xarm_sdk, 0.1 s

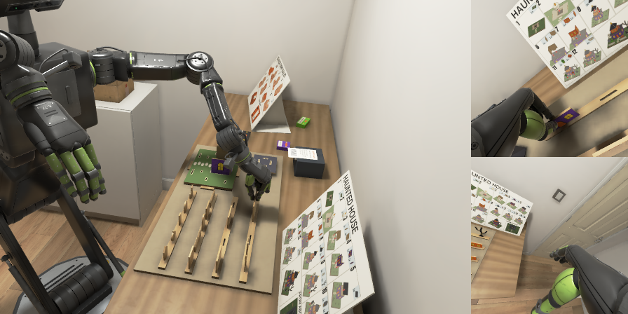R 534 -228 428, 0 0 -100, 100 0 0, 96, tips 15 -12 123, 21 106 124, 4 106 125, -13 107 122, -28 104 102. L 602 332 81, 0 0 -100, -91 -42 0, 0, tips 15 -37 125, 17 -52 126, 6 -44 73, -10 -40 65, -22 -39 59. Base. Camera 1039 -524 806, -45 73 -52, 83 56 7
right.set_servo_cartesian([534.2, -227.7, 428.2, -179.9, 0.0, 90.0])
right.set_gripper_position(850)
right.move_thumb(14.9, -12.0, 123.1)
right.move_index(21.1, 105.6, 124.2)
right.move_middle(3.9, 106.3, 125.3)
right.move_ring(-12.5, 106.7, 121.6)
right.move_little(-28.1, 104.4, 102.2)
left.set_servo_cartesian([602.5, 332.5, 80.8, 179.8, 0.1, -64.9])
left.set_gripper_position(0)
left.move_thumb(15.1, -36.8, 124.7)
left.move_index(16.5, -51.9, 125.6)
left.move_middle(6.1, -43.5, 73.1)
left.move_ring(-9.7, -40.4, 64.9)
left.move_little(-21.6, -39.3, 58.6)
base.move(0.0, 0.0, 0.0)

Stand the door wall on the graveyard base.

right.set_servo_cartesian([534.1, -227.4, 428.3, -179.9, 0.0, 90.0])
left.set_servo_cartesian([602.3, 332.3, 80.6, 179.8, 0.1, -64.9])
left.set_gripper_position(5)
left.move_thumb(15.8, -44.4, 122.8)
left.move_index(17.0, -48.3, 123.7)
left.move_middle(6.1, -43.5, 70.1)
left.move_ring(-9.7, -40.4, 62.0)
left.move_little(-21.0, -39.3, 57.1)
base.move(0.0, 0.2, 0.0)
